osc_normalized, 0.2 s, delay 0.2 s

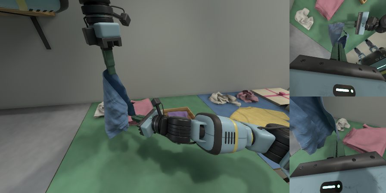R 539 6 170, 64 68 -36, 74 -68 2, 2. L 540 70 395, 1 -1 -100, -84 -54 0, 2. Base. Head -6 34. Camera 223 -9 502, 82 -8 -56, -10 -100 0

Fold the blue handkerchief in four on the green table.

[-0.056, -0.090, 0.057, -0.116, 0.046, 0.092, 0.99, -0.062, 0.044, -0.013, -0.088, -0.030, -0.074, 1.00, 0.000, 0.000, 0.000, 0.000, 0.000]
